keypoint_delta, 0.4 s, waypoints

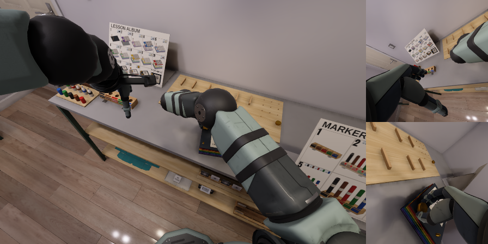R 103 587 449, -1 100 -2, 100 1 -4, 19, tips 13 23 104, 20 55 105, 5 55 104, -8 36 47. L -148 305 322, 0 100 0, 21 0 -98, 81, tips 13 10 103, 18 -89 104, 3 -89 105, -11 -90 102. Base. Camera 1457, 0 77 63, 100 0 0

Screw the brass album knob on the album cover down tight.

R501498500498500492506500508t500499500i500501500m500501500r500500500 L501500499499500501499499501 B500500500
